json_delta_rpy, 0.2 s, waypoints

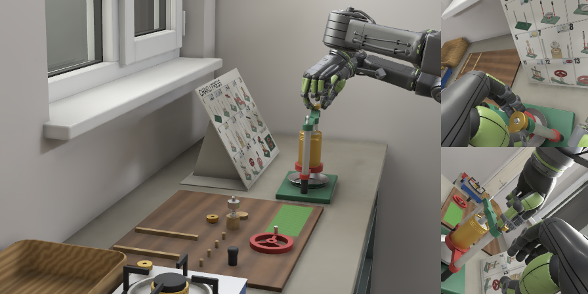R 554 -134 207, 11 59 -80, -15 80 58, 30, tips 15 25 124, 21 69 125, 4 70 125, -12 70 122, -28 72 109. L 522 -25 220, 1 1 -100, -45 -89 -2, 22, tips 15 -24 125, 24 -61 126, 6 -62 126, -10 -40 66, -22 -39 60. Base. Camera -393 1657 588, 57 -78 -25, -80 -60 2

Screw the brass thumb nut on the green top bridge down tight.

{"right": {"position": {"x": -0.1, "y": 0.0, "z": -0.3}, "grip": 0.32, "thumb": {"thumb_x": 0.0, "thumb_y": 0.1, "thumb_z": 0.0}, "index": {"index_x": 0.0, "index_y": 0.7, "index_z": -0.2}, "middle": {"middle_x": 0.2, "middle_y": 0.2, "middle_z": -0.2}, "ring": {"ring_x": 0.0, "ring_y": -0.1, "ring_z": 0.0}, "little": {"little_x": 0.1, "little_y": -0.1, "little_z": 0.0}}, "left": {"position": {"x": 0.5, "y": -0.1, "z": -0.3}, "rotation": {"roll": 0.2, "pitch": -0.1, "yaw": -26.8}, "grip": 0.07, "thumb": {"thumb_x": 0.1, "thumb_y": -6.0, "thumb_z": -1.5}, "index": {"index_x": -0.2, "index_y": 2.6, "index_z": -0.8}, "middle": {"middle_x": 0.0, "middle_y": 2.0, "middle_z": -0.8}, "ring": {"ring_x": 0.0, "ring_y": 0.0, "ring_z": 0.1}, "little": {"little_x": 0.2, "little_y": 0.0, "little_z": 0.1}}, "base": {"forward": -0.1, "left": 0.0, "turn_left": 0.0}}
